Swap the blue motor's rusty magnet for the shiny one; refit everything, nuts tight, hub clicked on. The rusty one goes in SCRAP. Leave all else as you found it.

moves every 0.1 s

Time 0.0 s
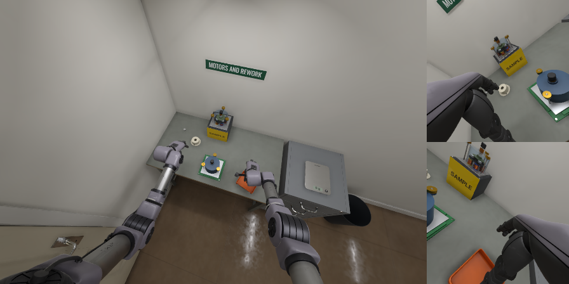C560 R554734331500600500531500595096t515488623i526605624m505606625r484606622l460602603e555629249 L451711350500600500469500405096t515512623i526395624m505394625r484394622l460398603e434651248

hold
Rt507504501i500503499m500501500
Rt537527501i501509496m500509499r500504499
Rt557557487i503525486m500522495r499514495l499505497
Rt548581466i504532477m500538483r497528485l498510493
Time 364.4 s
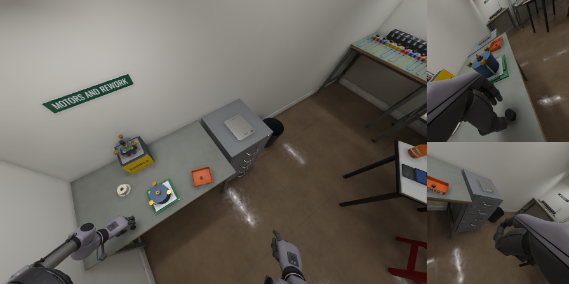C560 R562692235500600500531500595000t532578594i526610621m505541564r489537559l473536554e514635144 L380739255500600500438500422033t515477625i523429625m505429625r489460566l473462560e367617206

L502513497
L502520498
L501522499500500501500
L500518500
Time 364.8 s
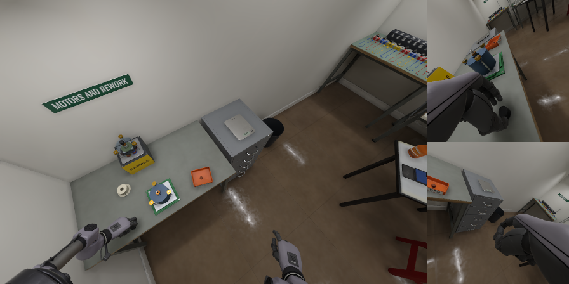C560 R562692235500600500531500595000t532578594i526610621m505541564r489537559l473536554e513635144 L381746254500600500438500422033t515477625i523429625m505429625r489460566l473462560e372624207

L500513500
L499507500
hold
hold
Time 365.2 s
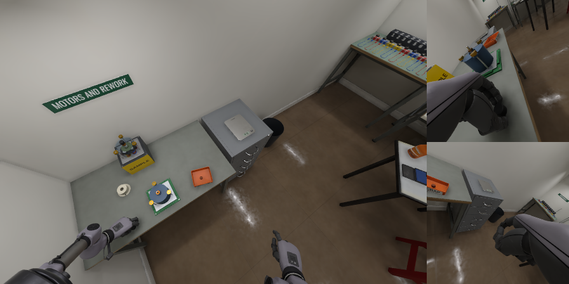C560 R562692235500600500531500595000t532578594i526610621m505541564r489537559l473536554e513635144 L381750254499600500438500422033t515477625i523429625m505429625r489460566l473462560e375627208

hold
hold
hold
L500500499
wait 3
Lt500497500i500502500m500502500
Lt500494500i500505500m500505500
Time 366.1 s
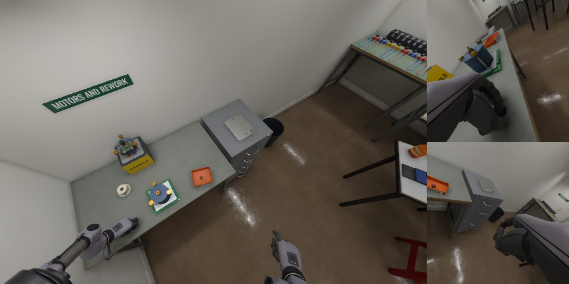C560 R562692235500600500531500595000t532578594i526610621m505541564r489537559l473536554e514635144 L381750254499600500438500422031t515476625i523430625m505429625r489460566l473462560e375627208

Lm500505500
Lt500495500i500505500m500505500
Lt500495500i500505500m500505500
Lt500495500i500505500m500505500
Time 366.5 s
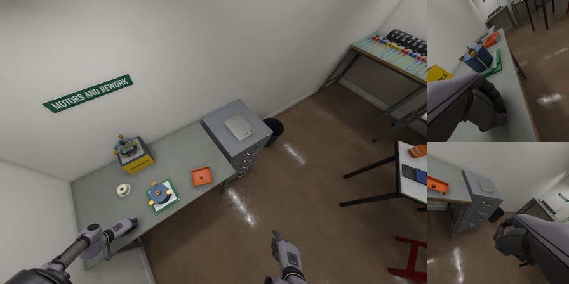C560 R562692235500600500531500595000t532578594i526610621m505541564r489537559l473536554e514635144 L381750254499600500438500422019t515470625i522436625m505436625r489460566l473462560e375627208

Lt500500499i500501500m500502500
Lt501491497i500504498m500503498r500500499l500500499
Lt502483494i499507497m500506496r500500497l500500497
Lt502477493i499510497m500509496
